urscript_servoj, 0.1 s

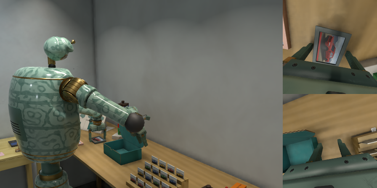R joints 47 56 -65 118 67 -94 99, 450 -275 911, 38 -7 -92, -19 -98 0, 50. L joints 51 31 -63 58 83 -87 128, 518 297 775, -1 1 -100, 98 -20 -1, 108. Torso joints 389. Base. Camera -571 -1319 1459, 69 71 -17, 72 -70 -1
servoj([0.8221, 0.9762, -1.1369, 2.0543, 1.1712, -1.6463, 1.7258]) # right
rq_move(140) # right
servoj([0.8942, 0.5377, -1.1010, 1.0157, 1.4429, -1.5243, 2.2272]) # left
rq_move(5) # left
set_torso([0.389])
set_base([0.000, 0.000, 0.0000])

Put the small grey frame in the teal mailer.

servoj([0.8951, 0.5368, -1.1007, 1.0147, 1.4439, -1.5255, 2.2272]) # left
rq_move(9) # left
